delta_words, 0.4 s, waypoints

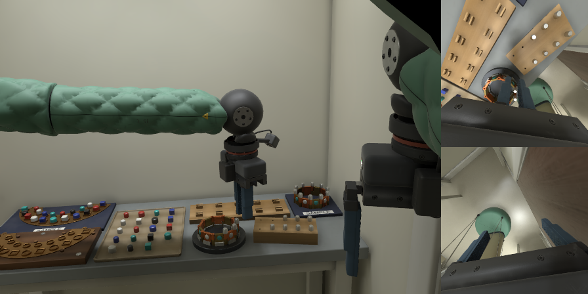R 180 238 332, 0 100 0, 97 0 -26, 110. L 29 369 735, 0 100 0, 43 0 -90, 15. Base. Camera 1256, -2 30 95, 100 6 0

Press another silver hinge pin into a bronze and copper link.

R right 1 L right 51 down 3 near 10 cw 30 B500500500
